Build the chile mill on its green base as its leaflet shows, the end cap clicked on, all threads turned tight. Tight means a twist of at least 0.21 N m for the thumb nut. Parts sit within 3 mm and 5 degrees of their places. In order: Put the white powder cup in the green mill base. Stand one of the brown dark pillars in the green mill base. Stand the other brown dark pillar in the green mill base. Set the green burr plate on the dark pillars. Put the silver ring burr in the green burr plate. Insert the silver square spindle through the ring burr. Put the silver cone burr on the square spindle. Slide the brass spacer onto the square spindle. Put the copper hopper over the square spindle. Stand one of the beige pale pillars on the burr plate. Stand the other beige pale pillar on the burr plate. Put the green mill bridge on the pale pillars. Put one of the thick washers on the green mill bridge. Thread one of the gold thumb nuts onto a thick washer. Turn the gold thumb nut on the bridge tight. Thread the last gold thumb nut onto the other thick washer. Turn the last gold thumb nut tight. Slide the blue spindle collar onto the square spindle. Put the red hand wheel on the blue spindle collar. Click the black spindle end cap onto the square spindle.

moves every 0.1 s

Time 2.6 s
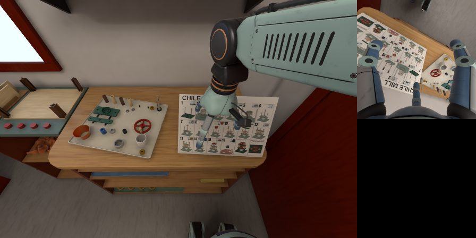C551 R525589319500600499400500506142t500418647i571541647m429541647e554505240

hold
R495500504500503500500
R488500511500508500500
R479499520500514500500
R469499528500520500500
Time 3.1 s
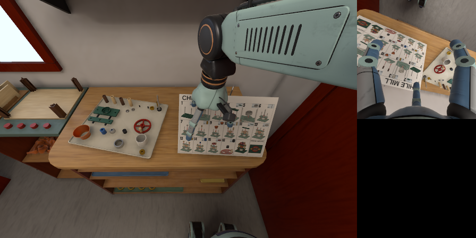C551 R519589326500600499402501522142t500418647i571541647m429541647e552505246

R462499534500525500500
R458499538501527501500
R458499539501528501500
R457498539501528501500
R457498540501529501500
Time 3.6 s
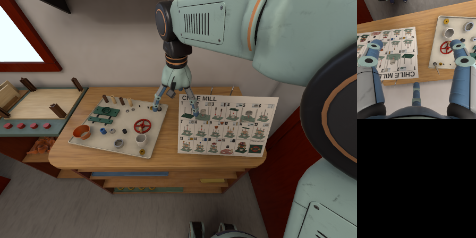C551 R496588346500600499426501567142t500418647i571541647m429541647e539513269

R457499540501529501500
R459499538501527500500
R462499534501525500500
R469499528501521501500
R478499520501515501500
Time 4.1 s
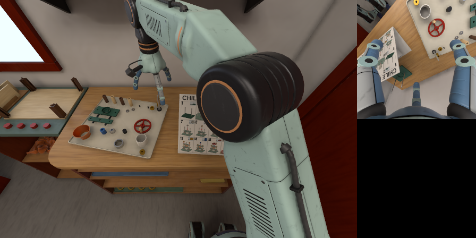C551 R476587364501600500464501593142t500418647i571541647m429541647e522531289

R488499511501508501500
R496500504
hold
R500500500500500500500
hold
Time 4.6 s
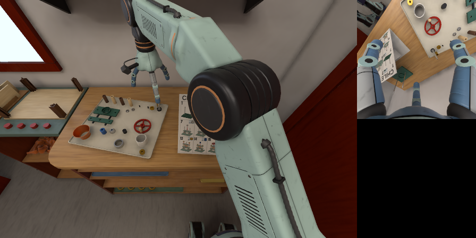C551 R474587366500600500468500595142t500418647i571541647m429541647e519535293

hold
R500495501e501496500
R501487501e501486500
R501481502501500500500e502475499
R500481502e502471499
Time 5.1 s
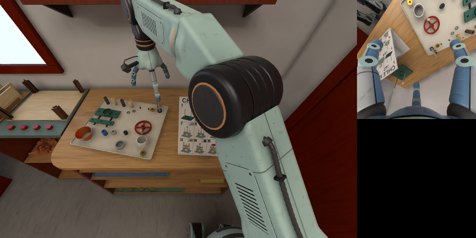C551 R474586367500600501468499595142t500418647i571541647m429541647e520535293

R499487500e501476500
R500497499499500500500e501487500
R500503498
hold
hold
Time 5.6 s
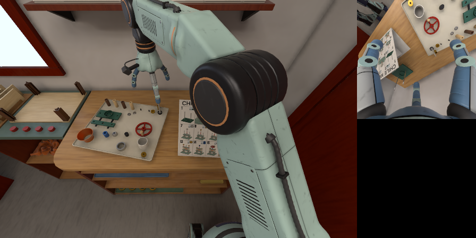C551 R474588367500600500468500595142t500418647i571541647m429541647e520532293

hold
hold
B501502500
B502506501
B504512502
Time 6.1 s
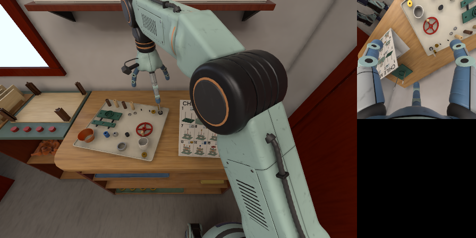C551 R474588367500600500468500595142t500418647i571541647m429541647e520532293

B505517502
B506521502
B508525503
B509528504
B510531505
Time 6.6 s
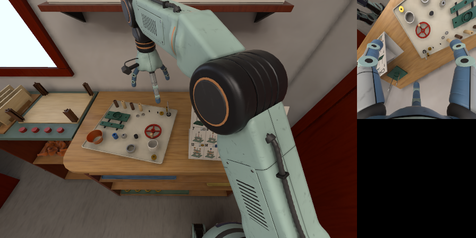C551 R474588367500600500468500595142t500418647i571541647m429541647e522532293

B511534505
B511536505
B511537504
B511536504
B512536505
